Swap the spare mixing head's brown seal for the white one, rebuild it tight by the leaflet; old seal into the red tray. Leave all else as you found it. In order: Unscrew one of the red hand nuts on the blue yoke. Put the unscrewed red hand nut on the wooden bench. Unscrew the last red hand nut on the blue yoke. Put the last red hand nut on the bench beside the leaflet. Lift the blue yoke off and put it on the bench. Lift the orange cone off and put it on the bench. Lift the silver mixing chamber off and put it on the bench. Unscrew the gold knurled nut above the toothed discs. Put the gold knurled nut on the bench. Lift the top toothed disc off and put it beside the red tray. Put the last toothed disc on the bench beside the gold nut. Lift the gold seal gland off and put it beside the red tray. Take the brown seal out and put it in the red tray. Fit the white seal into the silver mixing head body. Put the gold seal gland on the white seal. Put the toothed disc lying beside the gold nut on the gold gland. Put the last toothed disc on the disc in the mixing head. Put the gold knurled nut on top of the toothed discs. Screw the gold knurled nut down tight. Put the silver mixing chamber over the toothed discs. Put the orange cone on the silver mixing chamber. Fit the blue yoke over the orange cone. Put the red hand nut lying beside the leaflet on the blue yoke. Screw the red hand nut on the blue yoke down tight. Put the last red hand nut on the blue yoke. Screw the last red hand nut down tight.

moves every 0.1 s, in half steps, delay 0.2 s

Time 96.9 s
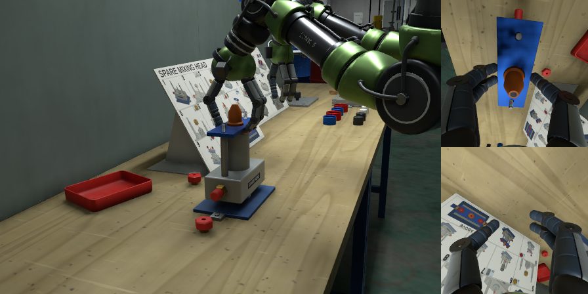C516 R540550552500600499534499406051t500465645i512533647m488533647e617521494 L506551468501600500408501540052t500534645i512465647m488465647e571527398

L501420498
L500412500
L489410504
L475416511498498499500
L444448520498496499500
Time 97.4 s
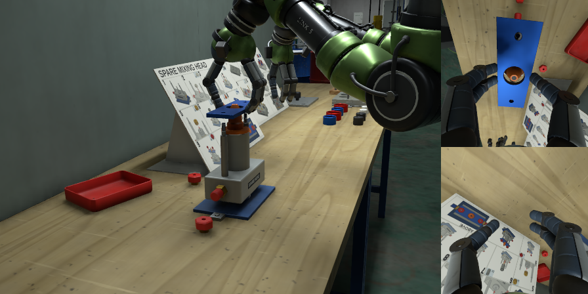C516 R540550552500600499534499406051t500465645i512533647m488533647e617521494 L506540468500600500408500540051t500533645i512466646m488466646e568527402

L419488526500492500500
L409542519500490500500
L418578506500490500500
L431604492500490500500
L439612485502490501500
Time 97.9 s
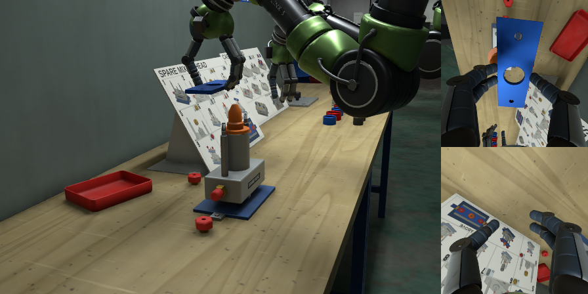C516 R540550552500600499534499406051t500465645i512533647m488533647e617521494 L494532473501600500407501536051t500533645i512466646m488466646e557524413

L443616480501490503500
L443616480501490503500
L446616484501490503500
L448616484502490501500
L459612488502492501500
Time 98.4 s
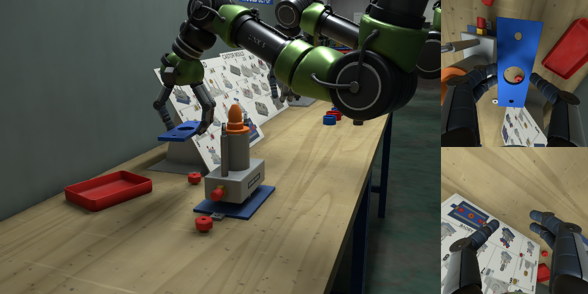C516 R540550552500600499534499406051t500465645i512533647m488533647e617521494 L479555470501600499404502529051t500533645i512466646m488466646e557524409

L472606489
L487596494501498503500
L495586496
L501568498
L503548499
